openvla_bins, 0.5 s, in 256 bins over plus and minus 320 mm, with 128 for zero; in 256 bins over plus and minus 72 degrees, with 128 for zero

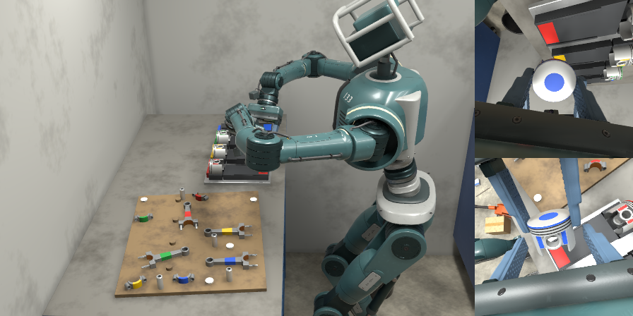R 69 -54 1916, -22 97 -13, -91 -15 38, 80. L 58 -47 1888, 27 36 89, -86 -33 39, 57. Base. Camera 1025, -4 -88 -48

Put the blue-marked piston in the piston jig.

128 130 128 128 128 128 93 128 128 128 128 128 128 109 128 128 128
